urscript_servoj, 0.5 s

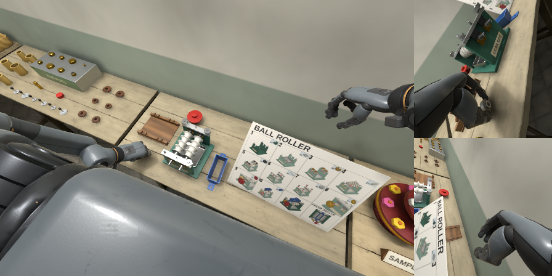R joints 18 64 -14 129 67 -71 9, 522 -215 1148, 0 -1 -100, 78 62 0, 21, tips 17 28 123, 25 66 125, 6 65 125, -13 40 67. L joints 6 91 -75 95 -113 -25 162, 304 416 825, 26 17 -95, -77 63 -9, 12, tips 16 -26 123, 25 -64 125, 6 -44 66, -13 -41 59. Torso joints 811. Base. Head 22 60. Camera 113 25 1548, 46 18 -87, 37 -93 0
servoj([0.3139, 1.1237, -0.2518, 2.2436, 1.1680, -1.2469, 0.1654]) # right
rq_move(199) # right
set_thumb([0.017, 0.028, 0.123]) # right
set_index([0.025, 0.066, 0.125]) # right
set_middle([0.006, 0.065, 0.125]) # right
set_ring([-0.013, 0.040, 0.067]) # right
servoj([0.0991, 1.5882, -1.3117, 1.6526, -1.9683, -0.4355, 2.8231]) # left
rq_move(224) # left
set_thumb([0.016, -0.026, 0.123]) # left
set_index([0.025, -0.064, 0.125]) # left
set_middle([0.006, -0.044, 0.066]) # left
set_ring([-0.013, -0.041, 0.059]) # left
set_torso([0.811])
set_base([0.000, 0.000, 0.0000])
set_head([0.3792, 1.0505])

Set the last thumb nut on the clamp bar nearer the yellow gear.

servoj([0.3145, 1.1242, -0.2509, 2.2437, 1.1692, -1.2477, 0.1654]) # right
rq_move(198) # right
set_ring([-0.013, 0.040, 0.066]) # right
servoj([-0.0956, 1.4862, -1.2674, 1.6672, -1.5778, -0.7733, 2.1185]) # left
rq_move(255) # left
set_thumb([0.017, -0.034, 0.122]) # left
set_index([0.024, -0.056, 0.123]) # left
set_middle([0.006, -0.045, 0.065]) # left
set_ring([-0.013, -0.041, 0.058]) # left
set_base([0.000, 0.000, 0.0002])
